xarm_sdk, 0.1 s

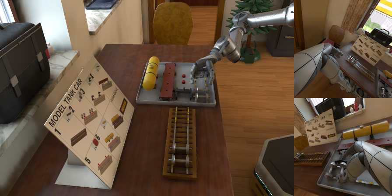R 620 -207 64, 30 75 -59, 92 -39 -3, 43, tips 12 10 134, 17 91 136, 7 47 80, -11 43 71. L 532 350 291, 31 -76 -57, -88 -45 12, 104, tips 9 10 133, 25 -112 135, 6 -113 135, -11 -113 131. Base. Camera 1066 740 707, -15 -80 -58, -97 22 -5
right.set_servo_cartesian([620.3, -207.0, 63.8, -177.3, -53.8, 65.1])
right.set_gripper_position(349)
right.move_thumb(12.0, 10.4, 134.0)
right.move_index(16.6, 91.0, 135.5)
right.move_middle(6.5, 47.3, 80.2)
right.move_ring(-10.7, 43.0, 71.5)
left.set_servo_cartesian([531.9, 349.9, 291.3, 167.8, -54.4, -52.8])
left.set_gripper_position(850)
left.move_thumb(8.8, 9.9, 133.1)
left.move_index(24.9, -112.5, 134.8)
left.move_middle(6.5, -112.6, 135.3)
left.move_ring(-11.3, -113.2, 131.3)
base.move(0.0, 0.0, 0.0)

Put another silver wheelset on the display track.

right.set_servo_cartesian([621.8, -201.6, 50.9, -177.4, -53.8, 65.2])
right.set_gripper_position(346)
right.move_thumb(12.2, 9.6, 134.0)
right.move_index(16.6, 90.0, 135.5)
right.move_middle(6.5, 47.3, 80.3)
right.move_ring(-10.8, 43.0, 71.6)
left.set_servo_cartesian([532.0, 349.7, 291.4, 167.8, -54.4, -52.8])
base.move(0.0, 0.2, 0.0)
